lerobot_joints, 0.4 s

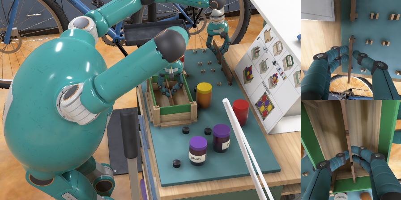R joints 148 40 -108 110 -56 63 88, 381 13 951, -4 -1 -100, -100 7 4, 0, tips 0 -9 145, 12 6 146, -12 8 146. L joints 115 63 -85 70 -80 84 -148, 639 276 946, 10 0 -99, -99 -1 -10, 8, tips 0 12 146, 12 -14 147, -12 -12 147. Torso joints 411. Base. Camera 177 -1278 1935, 8 78 -62, 99 -13 -4
{"right_j1.pos": 147.5, "right_j2.pos": 39.8, "right_j3.pos": -107.7, "right_j4.pos": 109.7, "right_j5.pos": -55.8, "right_j6.pos": 62.9, "right_j7.pos": 87.6, "right_grip.pos": 0, "right_thumb_x.pos": 0.0, "right_thumb_y.pos": -8.6, "right_thumb_z.pos": 145.4, "right_index_x.pos": 11.5, "right_index_y.pos": 6.0, "right_index_z.pos": 145.9, "right_middle_x.pos": -11.5, "right_middle_y.pos": 8.0, "right_middle_z.pos": 146.0, "left_j1.pos": 114.6, "left_j2.pos": 63.0, "left_j3.pos": -85.3, "left_j4.pos": 69.5, "left_j5.pos": -79.9, "left_j6.pos": 83.6, "left_j7.pos": -148.4, "left_grip.pos": 6, "left_thumb_x.pos": 0.0, "left_thumb_y.pos": 12.3, "left_thumb_z.pos": 145.8, "left_index_x.pos": 11.5, "left_index_y.pos": -13.7, "left_index_z.pos": 147.2, "left_middle_x.pos": -11.5, "left_middle_y.pos": -11.8, "left_middle_z.pos": 147.0, "t1.pos": 410.7, "forward.pos": 0.0, "left.pos": 0.0, "turn_left.pos": 0.0}

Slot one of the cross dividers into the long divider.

{"right_j1.pos": 147.6, "right_j2.pos": 39.8, "right_j3.pos": -107.7, "right_j4.pos": 109.7, "right_j5.pos": -55.7, "right_j6.pos": 62.9, "right_j7.pos": 87.5, "right_grip.pos": 0, "right_thumb_x.pos": 0.0, "right_thumb_y.pos": 17.2, "right_thumb_z.pos": 130.4, "right_index_x.pos": 11.5, "right_index_y.pos": -18.2, "right_index_z.pos": 131.8, "right_middle_x.pos": -11.5, "right_middle_y.pos": -12.1, "right_middle_z.pos": 135.9, "left_j1.pos": 114.3, "left_j2.pos": 62.8, "left_j3.pos": -85.3, "left_j4.pos": 69.2, "left_j5.pos": -79.9, "left_j6.pos": 83.4, "left_j7.pos": -148.8, "left_grip.pos": 0, "left_thumb_x.pos": 0.0, "left_thumb_y.pos": 6.2, "left_thumb_z.pos": 144.2, "left_index_x.pos": 11.5, "left_index_y.pos": -5.6, "left_index_z.pos": 146.7, "left_middle_x.pos": -11.5, "left_middle_y.pos": -6.3, "left_middle_z.pos": 145.5, "t1.pos": 410.6, "forward.pos": -0.1, "left.pos": 0.1, "turn_left.pos": 0.0}
